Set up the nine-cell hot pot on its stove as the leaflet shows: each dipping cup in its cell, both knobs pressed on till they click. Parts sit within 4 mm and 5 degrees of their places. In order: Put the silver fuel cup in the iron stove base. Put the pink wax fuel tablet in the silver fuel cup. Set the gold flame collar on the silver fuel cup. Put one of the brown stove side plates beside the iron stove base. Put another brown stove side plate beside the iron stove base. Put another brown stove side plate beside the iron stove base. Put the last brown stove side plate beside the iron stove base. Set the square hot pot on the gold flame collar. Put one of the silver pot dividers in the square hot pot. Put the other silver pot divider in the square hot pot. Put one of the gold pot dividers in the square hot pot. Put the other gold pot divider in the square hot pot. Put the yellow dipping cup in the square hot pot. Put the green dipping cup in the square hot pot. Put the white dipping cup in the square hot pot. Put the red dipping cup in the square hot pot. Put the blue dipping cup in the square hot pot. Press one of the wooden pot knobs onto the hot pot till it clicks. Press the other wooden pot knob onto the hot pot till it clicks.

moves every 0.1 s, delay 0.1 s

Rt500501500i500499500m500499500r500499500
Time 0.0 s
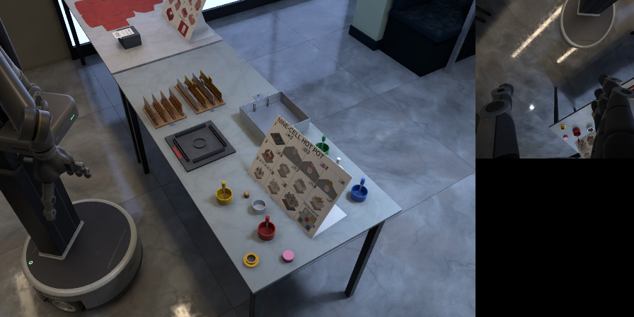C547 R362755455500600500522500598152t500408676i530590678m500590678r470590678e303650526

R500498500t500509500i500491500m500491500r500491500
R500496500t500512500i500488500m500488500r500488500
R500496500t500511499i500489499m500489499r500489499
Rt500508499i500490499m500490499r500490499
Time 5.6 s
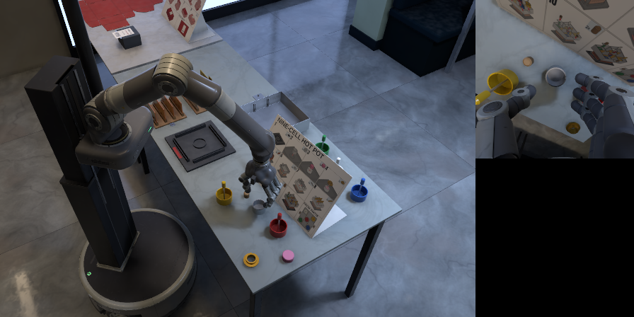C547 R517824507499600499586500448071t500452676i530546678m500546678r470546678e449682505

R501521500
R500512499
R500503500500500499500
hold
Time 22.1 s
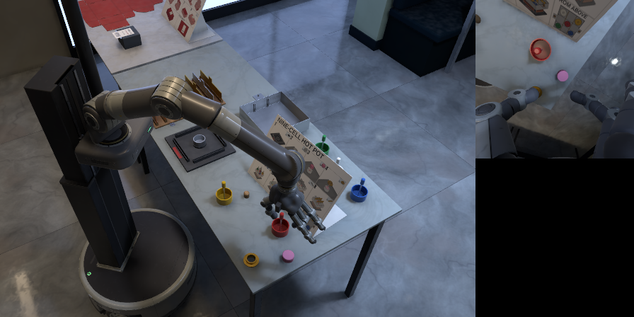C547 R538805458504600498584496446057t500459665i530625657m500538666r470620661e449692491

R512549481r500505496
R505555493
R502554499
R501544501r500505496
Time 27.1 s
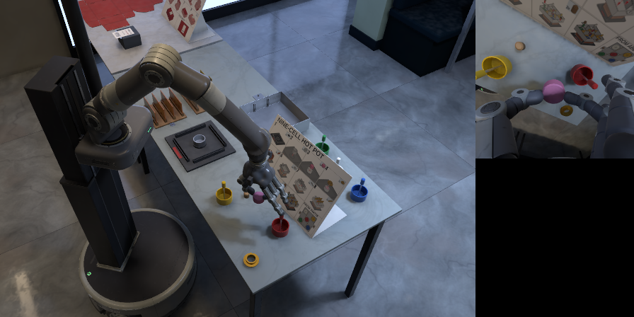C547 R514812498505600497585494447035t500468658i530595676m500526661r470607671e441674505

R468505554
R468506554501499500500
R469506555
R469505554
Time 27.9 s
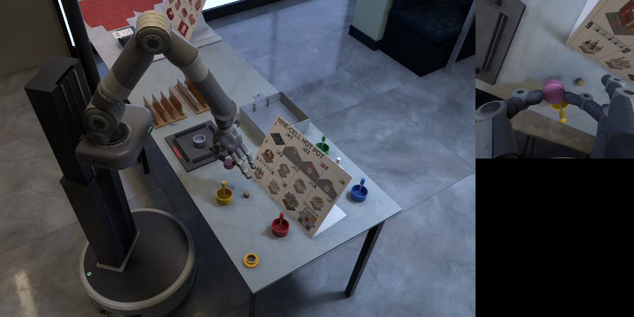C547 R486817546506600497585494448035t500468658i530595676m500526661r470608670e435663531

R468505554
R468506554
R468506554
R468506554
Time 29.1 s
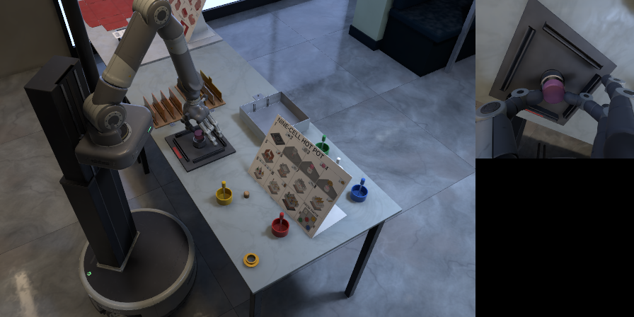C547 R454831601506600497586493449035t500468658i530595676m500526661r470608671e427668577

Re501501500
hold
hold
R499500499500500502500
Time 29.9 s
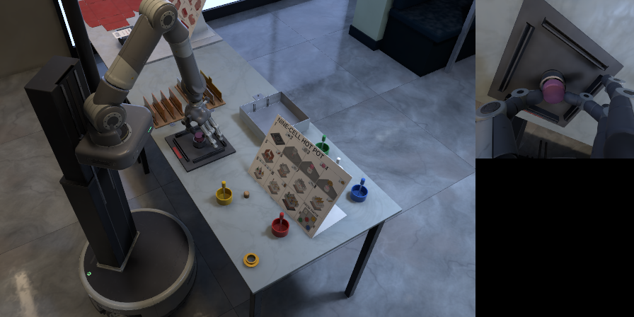C547 R454833601502600497586497449035t500468658i530595676m500526661r470608670e432671576

R499509500
R501505500
hold
hold
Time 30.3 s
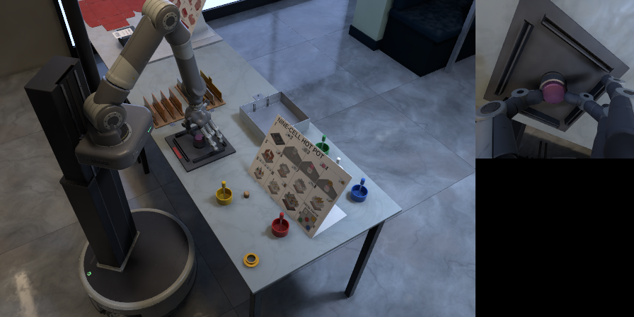C547 R454836601502600497586497449035t500468658i530595676m500526661r470608670e434673578

Rt500505498m500493497
Rt500502499m500498499
Rt500499500m500501500
Rt500497500m500502500
Rt500496500m500504500
Rt500493502i500511494m500509501r500506496
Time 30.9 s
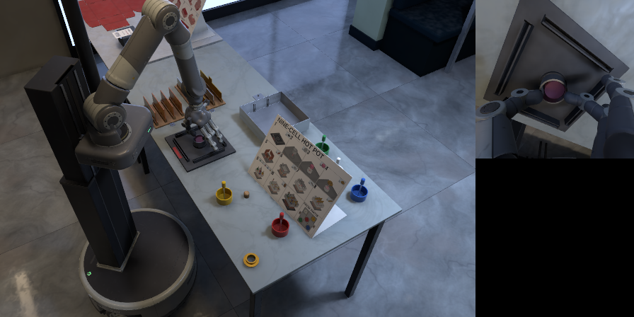C547 R454836601502600497586497449037t500467658i530595676m500527661r470608670e434673578

Rt500496501i500520489r500509494
Ri500520488r500508494
Ri500517488r500506495
Ri500512491r500505496
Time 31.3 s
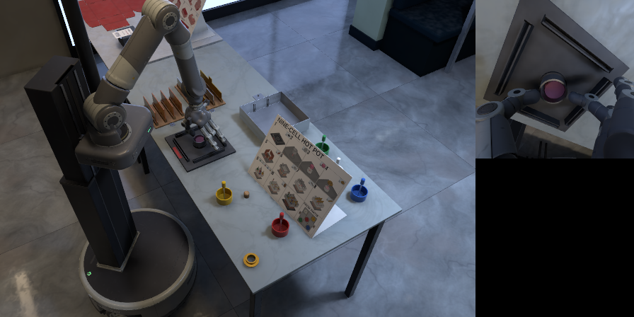C547 R454836601502600497586497449049t500463659i530614665m500535661r470614666e434673578

R500499499r500505496
R500492499i500504497r500505496
R500485500r500505496
R499483500i500501499r500505496
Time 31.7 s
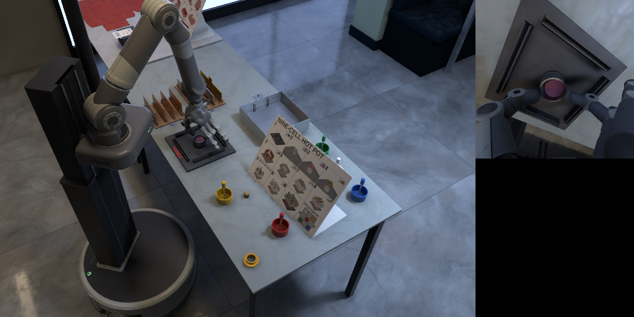C547 R454834601502600497586497449050t500462659i530624658m500535661r470618663e433672577

R499485500r500505496
R500491500r500505496
hold
hold
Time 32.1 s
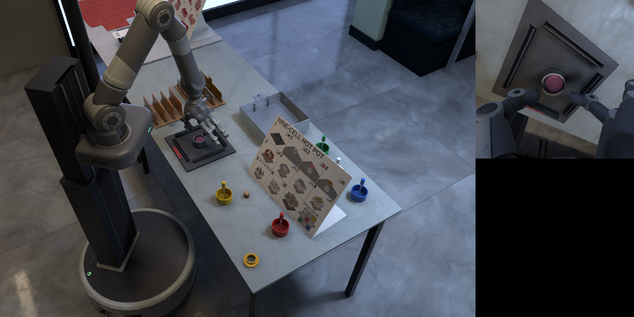C547 R453829601502600497586497449050t500462659i530625657m500535661r470623658e430668573

Rr500502498
R500499500
Rt500494507m500507506
Rt500479515m500524515
Rt500458518m500536517
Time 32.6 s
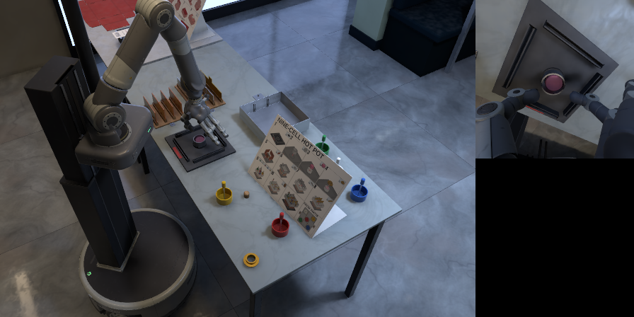C547 R454829601502600497586497449058t500459663i530625657m500540666r470623659e430668573

Rt500458511m500540510
Rt500469503
R500500500t500483498m500518499
Rt500491498
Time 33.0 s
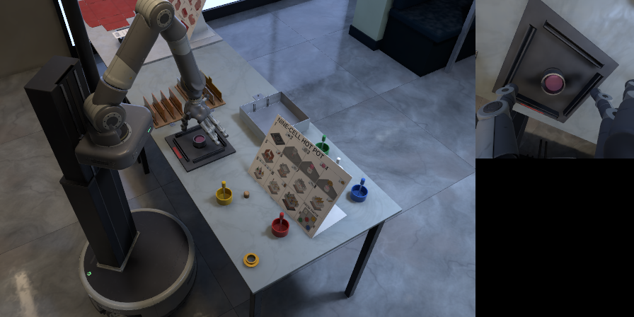C547 R454829601502600497586497449147t500413678i530625657m500584679r470623659e430668573

hold
R500499499t500502499m500496500r500502498
R502492495t500511500m500488500
R504484488t500510499
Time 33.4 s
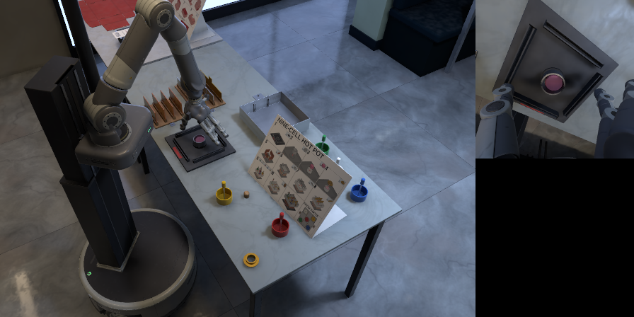C547 R454828600502600497586497449152t500411677i530625657m500587679r470622659e430668573

R509480472t500509499m500490499e497485467
R515480456t500508499m500490499e498485458
R519484446t500507499m500489499
R520487444500501500500t500507500m500489500
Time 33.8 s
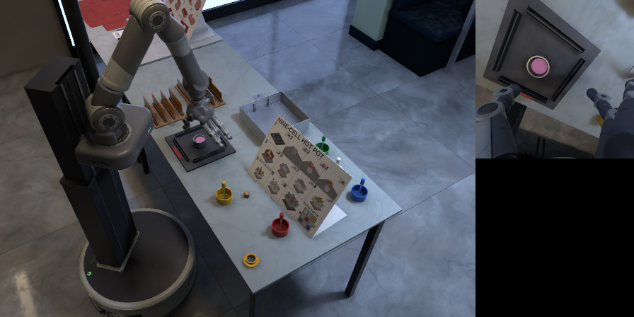C547 R459820586502600497586497449126t500423676i530625657m500572678r470622660e428662560

R520489443500501500500t500507500m500488500
R520491442t500507500m500487500
R521491442t500508500m500488500
R521491442t500509500m500488500
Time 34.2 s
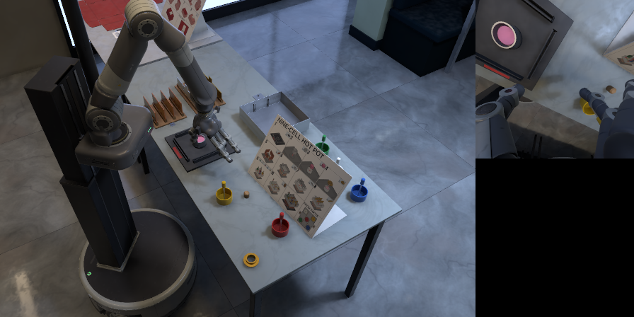C547 R468815561502600498586497449103t500430676i530625657m500557678r470622660e427658543

R521491442t500509500m500488500
R521491442t500509500m500488500
R520492442500501500500t500510500m500488500
R520492443t500510500m500489500
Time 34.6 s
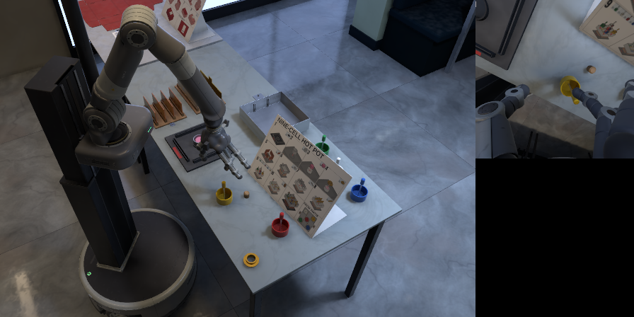C547 R477811535502600498586497448080t500440676i530625657m500543678r470622660e425657529

R521491443499501499500t500510500m500495500
R521491442t500511500m500496500
R520491442t500511500e500506472
R520491442t500512500
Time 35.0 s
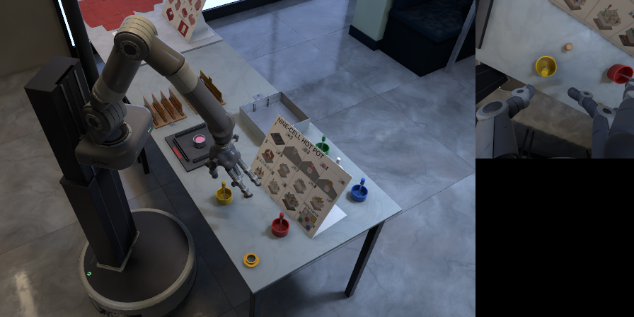C547 R486808510502600498585497447060t500452676i530625657m500535678r470622660e425659517

R520491442t500503500
R521492443t500502499i500498502m500494499r500502498
R521492443t500504499i500501500m500499500r500503497
R521493442500501499500t500506499
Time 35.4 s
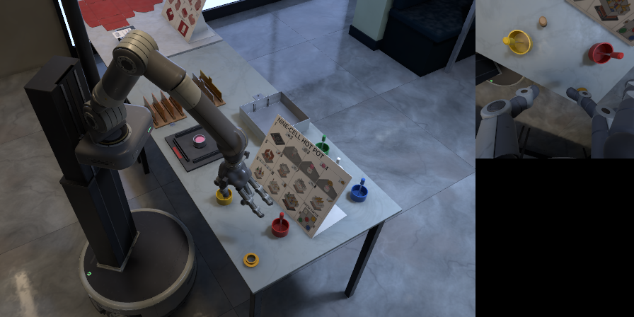C547 R495804485502600498585497447050t500458676i530624657m500532678r470621660e426663505

R520497442t500505500
R520502443t500501500i500499500m500499500r500503497
R519513448t500503500i500498502m500494499r500501499
R516525456t500501500i500502498m500501500r500505496
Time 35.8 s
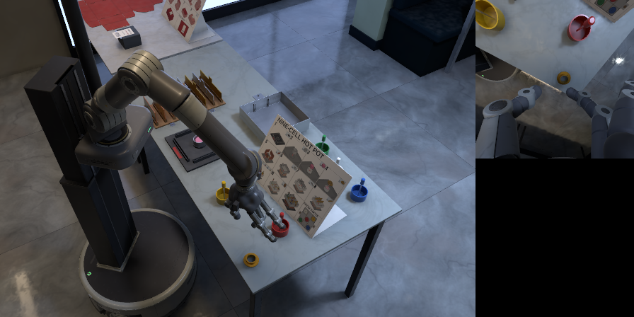C547 R504803459503600499585497447046t500463676i530622659m500532678r470621660e430671493

R510539470
R506549486i500503497r500504496e516532481
R503553497i500503497r500501499
R501551501
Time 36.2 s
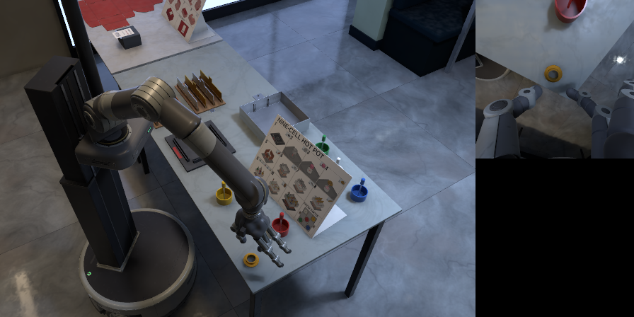C547 R508821448502600499584497446046t500464676i530622659m500533678r470625657e437686482

R500540502
R500526502
R499512501
hold
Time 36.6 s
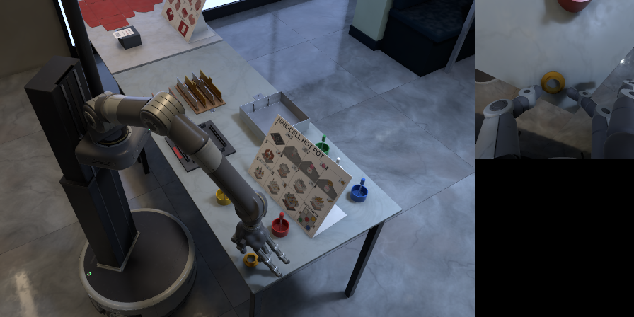C547 R508837448503600498584497447046t500464676i530622659m500533678r470625657e443696479

R500500501
hold
hold
hold
R500506501
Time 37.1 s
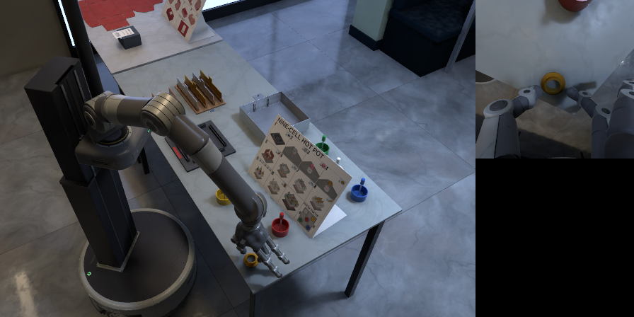C547 R508837448503600498584496447046t500464676i530622659m500533678r470625657e443697479

R500512501
R500514501
R500512500
R500507500
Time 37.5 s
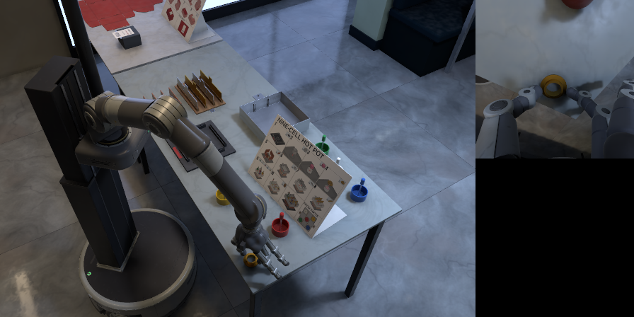C547 R508841449503600498584496447046t500464676i530622659m500533678r470625657e444699478

hold
R500500500
Rt500501500
Rt500499500i500503498m500496500
Rt500500501m500498500
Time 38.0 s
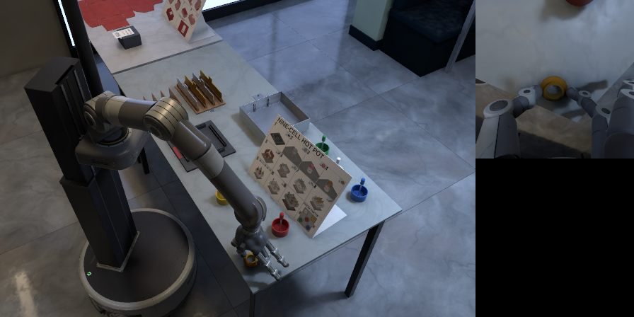C547 R508843449503600498584496447046t500464676i530622659m500533678r470625657e445701478

Rt500503500i500501499m500495499r500498502
Rt500505499i500496504m500495498r500495504
Rt500506499i500493506m500494499r500495505
Rt500505499i500494505m500495499r500495504
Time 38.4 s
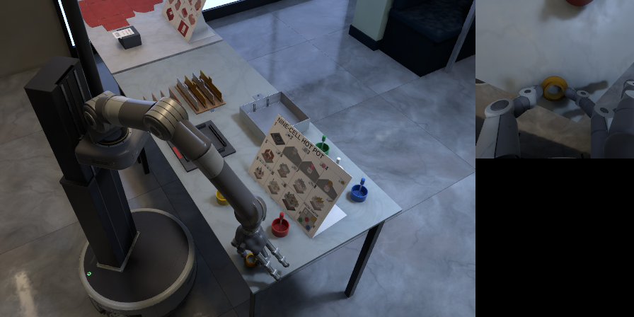C547 R508843449503600498584496447040t500466676i530622659m500529677r470621660e445701478

Rt500505499m500494499r500495504
Ri500496503m500493498r500495504
Rt500505499i500495503m500492498r500494504
Rt500505499i500495504m500491498r500495504
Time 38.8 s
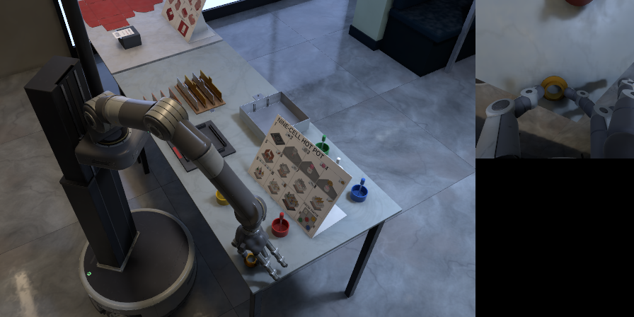C547 R508843448503600498584496447037t500468675i530616664m500528677r470616664e445701478

Rt500506499i500494504m500490498r500495504
R500499500t500507499i500493504m500489497r500494504
R500491500t500507498i500495503m500488496r500498501
R500479500t500510498i500494503m500484496r500499500
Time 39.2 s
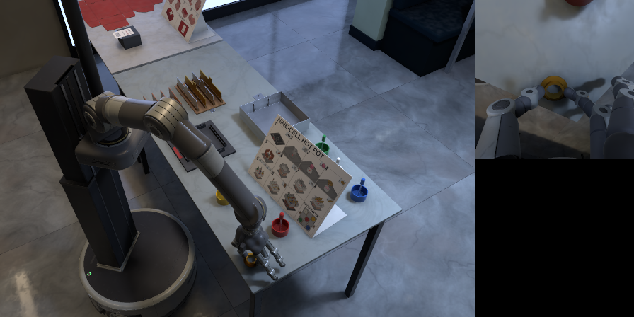C547 R508842449503600498584496447035t500469675i530608670m500528678r470609670e445701478

R500462500t500510498i500493504m500487497r500497502
R499450502t500507499m500493499r500495503
R499446507t500507499i500496502m500493499r500494503
R499455510t500496502i500522485m500511504r500518486
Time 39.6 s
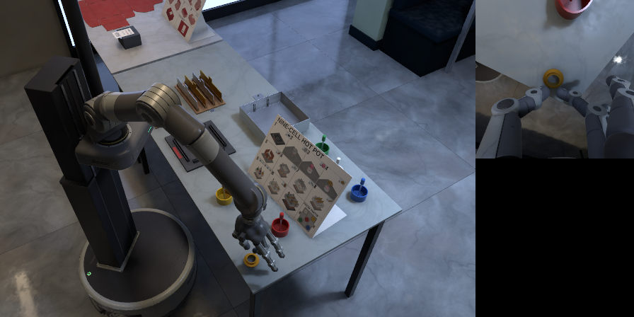C547 R508825449504600498584496447009t500479673i530601673m500512674r470605671e440691481

R500477506t500494503i500523484r500520486
Ri500517488r500517487
Ri500507494
hold
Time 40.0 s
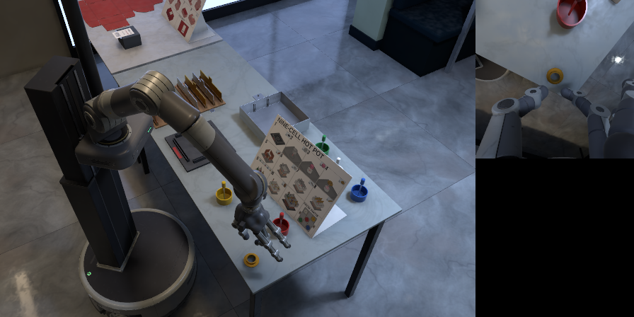C547 R508816451503600498584496447024t500475676i530622659m500522678r470623658e437683485

Rt500498500m500502500
R500506499t500490500m500510500
R500517496t500490500
R500530494
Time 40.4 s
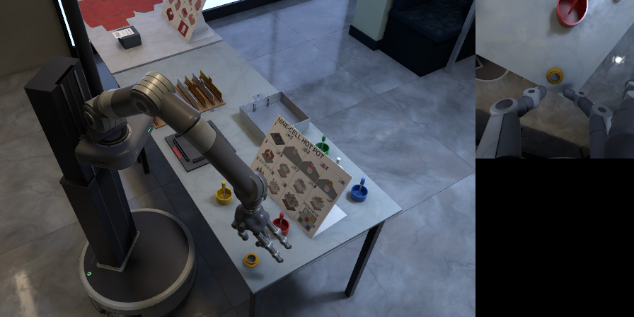C547 R508818451503600498584496447035t500470676i530624657m500528678r470624657e437684485

R499542493
R500541495500501500500
R500531498
R500517500
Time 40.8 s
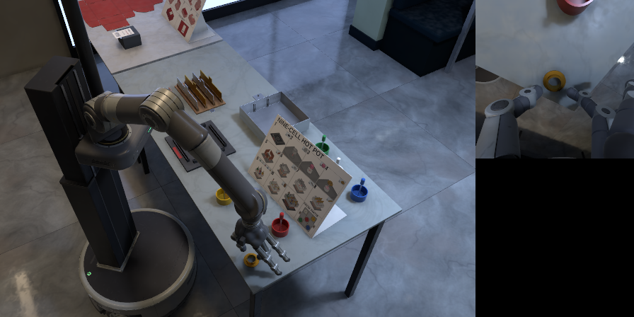C547 R507835449502600499584497446045t500465676i530625657m500533678r470624657e442694480

R500507501
hold
hold
R500500500
R500505500
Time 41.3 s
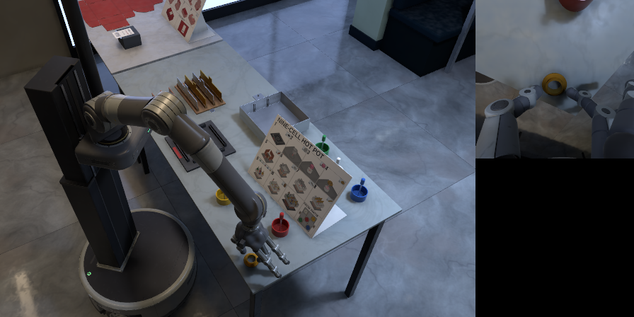C547 R507838449503600498584497446045t500465676i530625657m500533678r470624657e444697479

R500511499500499500500
R500514500
R499512500
R499507500
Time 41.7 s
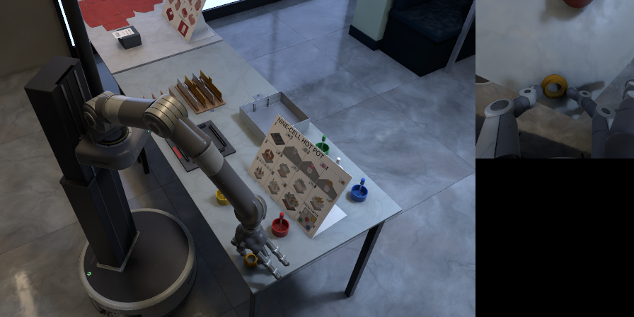C547 R507842448503600498584497447045t500465676i530625657m500533678r470624657e445700479

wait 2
Rt500502500m500498500
Rt500506499i500496503m500493499r500497503
Ri500493506r500496504
Ri500493506m500493499r500494505
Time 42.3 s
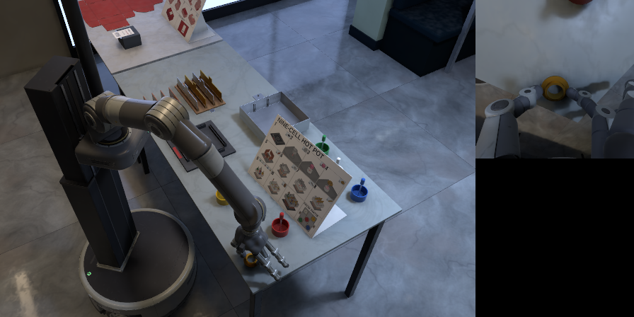C547 R507843448503600498584496447043t500465676i530623658m500532678r470624657e445701478

Rt500505499i500494505m500494499r500492506
Rt500505499i500495504m500494499
Rr500495504
Rt500505499i500497502m500493499
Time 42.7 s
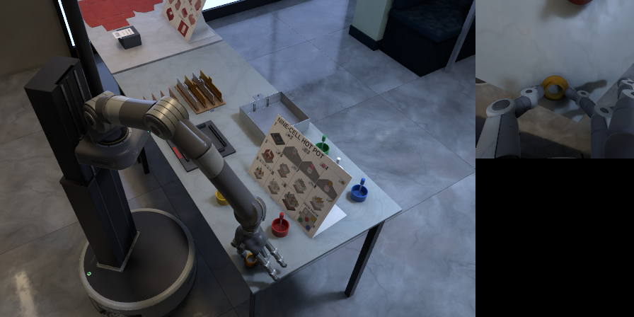C547 R507843448503600498584496447038t500468675i530616664m500529677r470616664e445701478

Rt500505499m500492498r500496503
Rt500506499i500497502m500491498r500495503
R500500500i500496503m500490497r500495503
R500499500t500507498i500495503m500489497r500495503
R500497501t500507498i500495503m500487496r500495503
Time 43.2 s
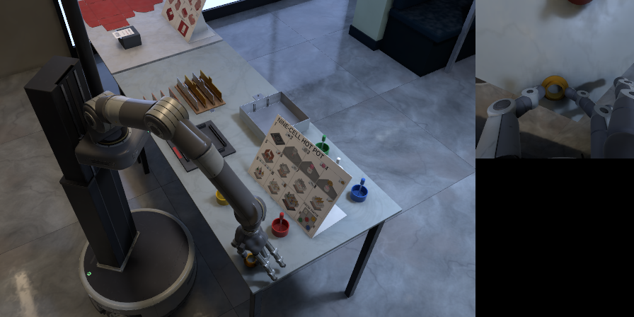C547 R507843448503600498584497447036t500470675i530611667m500529678r470610668e445700478

R500494501t500509498i500496502m500485496r500495503
R500491500t500510498i500495503m500484496r500495503
R500490500t500511497i500494503m500483495r500494503
R500493500t500512497i500493504m500481494r500494503
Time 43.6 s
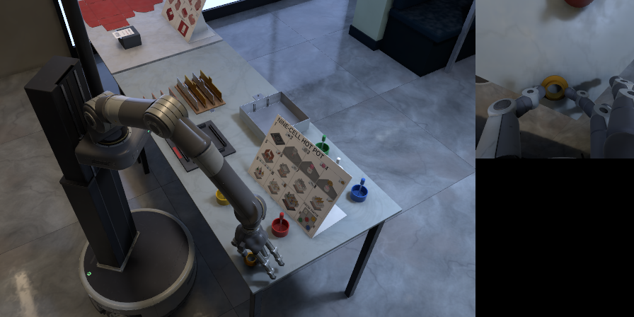C547 R507841449503600498584496447035t500471675i530606671m500529678r470604672e445699479

Ri500494503m500480493r500494503
Ri500494503
hold
R499499501i500497501r500497501
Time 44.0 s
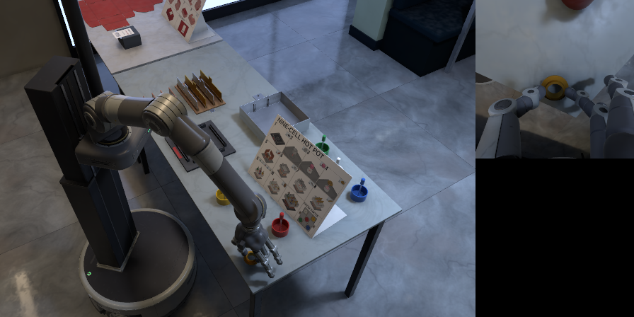C547 R507839449503600498584497446035t500471675i530598675m500529678r470597675e444698479

R497498507
R493497514
R487495525
R483493534
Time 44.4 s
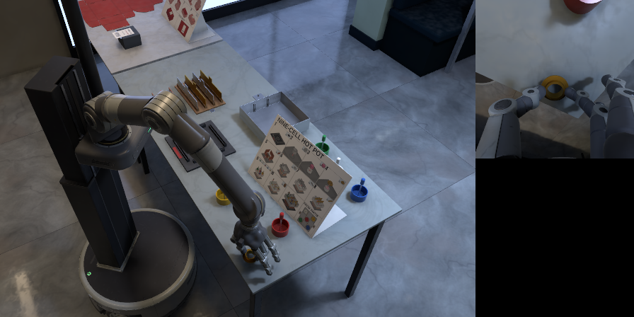C547 R506839452503600498584497447035t500471675i530595676m500529678r470594676e444696481

R481492538
R482493536
R486495527
R491497518501499500500
